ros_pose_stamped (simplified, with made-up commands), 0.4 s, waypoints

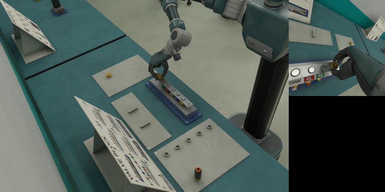R 452 -241 892, 0 0 -100, 81 -59 0, 19, tips 15 28 124, 24 63 125, 6 62 125, -10 40 65, -21 39 59. Base. Camera 957 577 1733, -31 -63 -71, -84 54 -11
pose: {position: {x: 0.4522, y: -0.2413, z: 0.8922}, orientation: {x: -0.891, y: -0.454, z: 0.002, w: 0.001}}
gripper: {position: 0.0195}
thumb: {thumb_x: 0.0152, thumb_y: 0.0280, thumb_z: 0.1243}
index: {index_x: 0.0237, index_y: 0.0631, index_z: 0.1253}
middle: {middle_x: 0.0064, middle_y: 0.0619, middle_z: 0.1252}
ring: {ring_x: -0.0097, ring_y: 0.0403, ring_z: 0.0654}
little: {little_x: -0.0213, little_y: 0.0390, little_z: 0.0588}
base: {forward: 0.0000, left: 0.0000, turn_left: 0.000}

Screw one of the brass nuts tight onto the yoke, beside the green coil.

pose: {position: {x: 0.4528, y: -0.2408, z: 0.8911}, orientation: {x: -0.999, y: -0.035, z: 0.001, w: 0.003}}
gripper: {position: 0.0032}
thumb: {thumb_x: 0.0176, thumb_y: 0.0519, thumb_z: 0.1160}
index: {index_x: 0.0216, index_y: 0.0516, index_z: 0.1211}
middle: {middle_x: 0.0058, middle_y: 0.0495, middle_z: 0.1201}
ring: {ring_x: -0.0097, ring_y: 0.0403, ring_z: 0.0609}
little: {little_x: -0.0203, little_y: 0.0390, little_z: 0.0558}
base: {forward: 0.0000, left: -0.0001, turn_left: 0.000}
